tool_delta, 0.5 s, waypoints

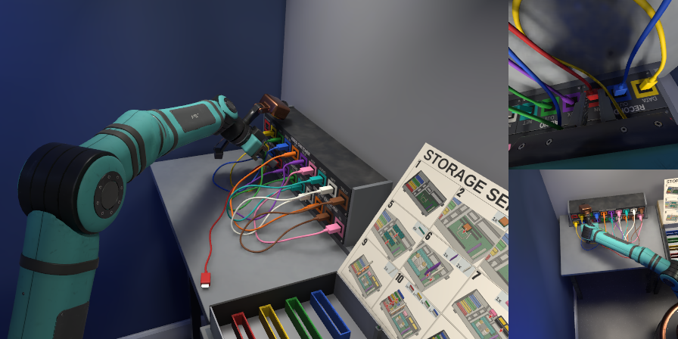R 60 581 1109, 65 72 25, -36 0 93, 19. Camera 641, 1 48 88, 100 -2 0

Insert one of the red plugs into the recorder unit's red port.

R499499504499499500481
